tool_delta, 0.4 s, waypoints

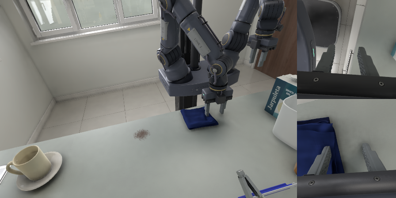R 241 478 544, 1 100 0, 100 -1 8, 56. L 489 346 730, 0 100 0, 28 0 -96, 40. Camera 497, -7 56 82, 99 12 0

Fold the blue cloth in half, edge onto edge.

R505504473501498501499 L500500500
